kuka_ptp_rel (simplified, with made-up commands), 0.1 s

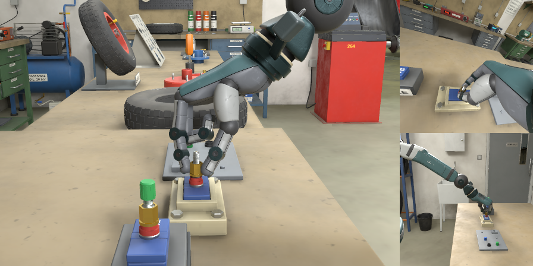R joints 18 14 109 15 35, 619 -149 63, 27 27 -92, 71 -71 0, 4, tips 15 33 124, 16 59 125, 7 44 64. Torso joints 486. Camera 787 335 240, -32 -91 -26, -94 34 -1

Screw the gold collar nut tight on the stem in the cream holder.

PTP_REL {A1 -0.39, A2 0.85, A3 -2.38, A4 3.11, A5 -7.77}
GRIP(7.9)
SET_thumb({thumb_x -0.2, thumb_y -1.3, thumb_z 0.0})
